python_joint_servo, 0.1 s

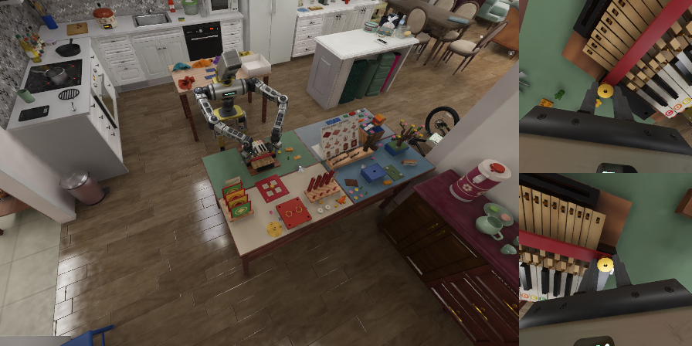R joints 79 -2 -97 44 87 -78 13, 548 1 82, 0 0 -100, 56 -83 0, 26. L joints 83 36 -100 73 89 -74 -24, 533 229 85, 0 0 -100, -88 -48 0, 26. Torso joints 454. Base. Camera 1614 -348 1407, -55 23 -80, 36 93 3
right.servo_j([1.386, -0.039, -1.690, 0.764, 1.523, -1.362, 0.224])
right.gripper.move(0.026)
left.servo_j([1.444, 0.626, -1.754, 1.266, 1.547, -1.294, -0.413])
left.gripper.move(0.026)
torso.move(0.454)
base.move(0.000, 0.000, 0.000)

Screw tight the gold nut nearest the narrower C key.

right.servo_j([1.387, -0.038, -1.688, 0.765, 1.523, -1.362, 0.635])
right.gripper.move(0.000)
left.servo_j([1.446, 0.623, -1.757, 1.272, 1.539, -1.299, -0.836])
left.gripper.move(0.000)
